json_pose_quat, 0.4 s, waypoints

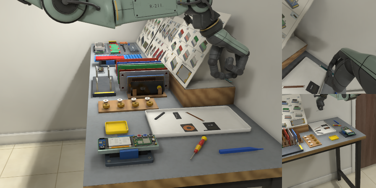R 860 -202 155, -3 1 -100, 91 -41 -3, 0, tips 22 47 128, 26 65 130, 8 53 78, -13 50 70. Base. Camera 201 -787 425, 49 80 -35, 85 -52 0
{"arm": {"position": [0.860, -0.202, 0.155], "rotation": [0.013, -0.839, -0.544, 0.011], "gripper": 0.000, "thumb": [0.022, 0.047, 0.128], "index": [0.026, 0.065, 0.130], "middle": [0.008, 0.053, 0.078], "ring": [-0.013, 0.050, 0.070]}, "base": [0.000, 0.000, 0.000]}

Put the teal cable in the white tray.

{"arm": {"position": [0.859, -0.202, 0.061], "rotation": [0.014, -0.840, -0.543, 0.012], "thumb": [0.023, 0.050, 0.126], "index": [0.026, 0.062, 0.128], "middle": [0.008, 0.053, 0.079]}}
